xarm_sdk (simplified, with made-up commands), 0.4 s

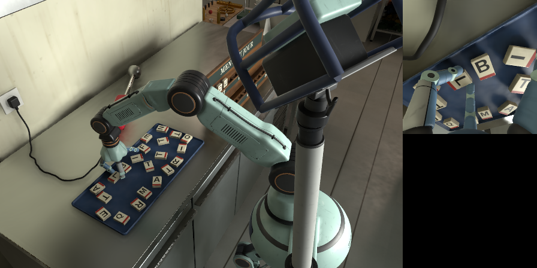R 587 -11 20, -1 0 -100, -96 -29 1, 92, tips 0 -24 146, 98 57 127, -21 14 147. Base. Camera 24 723 971, 22 -72 -66, -96 -29 -1
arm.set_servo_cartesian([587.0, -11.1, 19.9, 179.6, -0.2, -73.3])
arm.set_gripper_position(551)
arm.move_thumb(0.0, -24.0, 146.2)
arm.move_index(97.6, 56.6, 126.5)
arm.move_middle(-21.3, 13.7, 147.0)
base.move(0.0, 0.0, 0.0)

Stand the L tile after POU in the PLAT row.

arm.set_servo_cartesian([565.4, -33.3, 50.9, 181.6, -2.1, -72.8])
arm.set_gripper_position(462)
arm.move_thumb(0.0, -17.9, 144.2)
arm.move_index(97.4, 56.2, 126.0)
arm.move_middle(-14.3, 4.6, 143.3)
